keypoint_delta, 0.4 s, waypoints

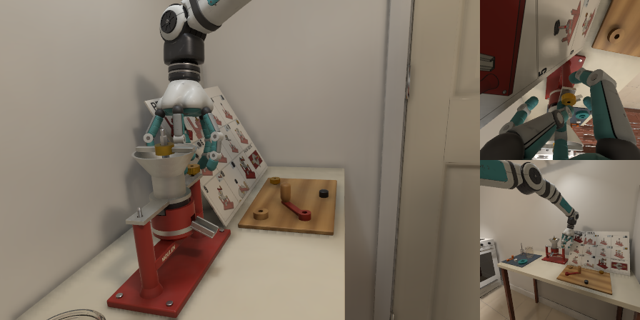R -112 167 618, -4 97 -26, 50 -20 -84, 58, tips 0 26 130, 36 -12 148, 32 43 150, -16 27 157, -48 -16 149. Base. Camera 320, -2 27 96, 100 6 0

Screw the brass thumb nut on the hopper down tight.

R519501521504498493495501507t500500499i500500500m496495497r504494498l503501498 B500500500
